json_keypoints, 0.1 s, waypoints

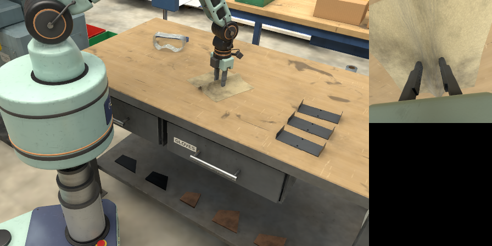R 597 136 180, 0 0 -100, 41 -91 0, 32. Camera 232 -1007 875, 16 79 -60, 98 -18 2
{"arm": {"points": [596.7, 136.4, 300.4, 586.2, 160.0, 180.4, 607.2, 112.8, 180.4]}}

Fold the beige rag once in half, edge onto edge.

{"arm": {"points": [597.1, 136.0, 294.8, 587.9, 157.7, 174.9, 606.9, 115.8, 174.7]}}
